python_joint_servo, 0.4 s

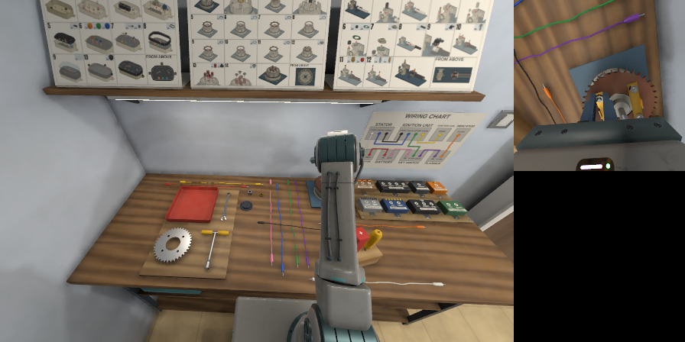R joints 3 53 -21 76 20 55 75, 660 -162 99, -1 0 -100, 97 -23 -1, 12. Torso joints 592. Base. Head 2 41. Camera 8 154 761, 75 3 -66, 4 -100 0
arm.servo_j([0.049, 0.925, -0.368, 1.319, 0.353, 0.967, 1.317])
arm.gripper.move(0.012)
torso.move(0.592)
base.move(0.000, 0.000, 0.000)
head.move(0.040, 0.719)

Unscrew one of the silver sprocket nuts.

arm.servo_j([0.164, 0.900, -0.170, 1.320, 0.165, 0.941, 0.579])
arm.gripper.move(0.000)
